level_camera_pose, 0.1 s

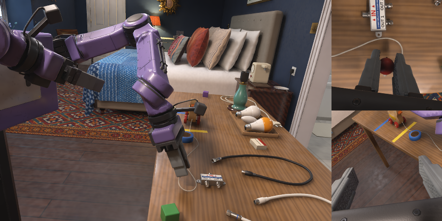R -182 128 537, 48 44 76, 79 16 -59, 94. L 63 331 501, 40 91 -10, -24 0 -97, 22. Base. Camera 376, 2 34 94, 100 -7 0
R455532384548544576579516441094 L516583375540591490476500403022 B500500500

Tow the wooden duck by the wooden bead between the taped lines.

L516588375540591490476500403000
